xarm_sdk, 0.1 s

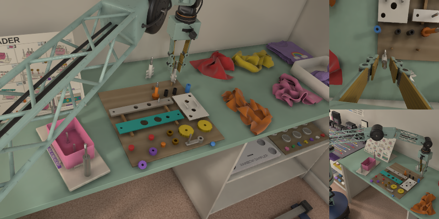R 867 718 86, 0 0 -100, -100 9 0, 36. Base. Camera 234 -187 780, 42 62 -66, 88 -45 14
arm.set_servo_cartesian([866.7, 718.0, 86.2, -180.0, -0.2, -95.4])
arm.set_gripper_position(172)
base.move(0.0, 0.0, 0.0)

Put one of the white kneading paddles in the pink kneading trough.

arm.set_servo_cartesian([866.7, 718.0, 86.2, -180.0, -0.2, -94.9])
arm.set_gripper_position(0)
base.move(0.1, -0.1, 0.0)
